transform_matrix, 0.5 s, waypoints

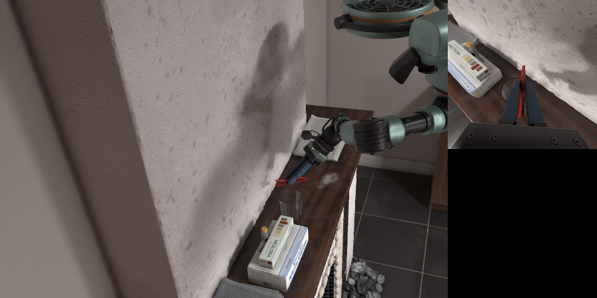R 441 -256 148, 71 -13 -69, -18 -98 0, 12. Camera 990 859 1096, -24 -80 -54, -93 36 -12
matrix: 0.676 -0.183 0.714 0.441 -0.124 -0.983 -0.134 -0.256 0.726 0.002 -0.688 0.148; gripper: 0.012

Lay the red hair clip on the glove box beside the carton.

matrix: 0.634 0.379 0.674 0.507 0.257 -0.926 0.278 -0.124 0.729 -0.003 -0.684 0.154; gripper: 0.009
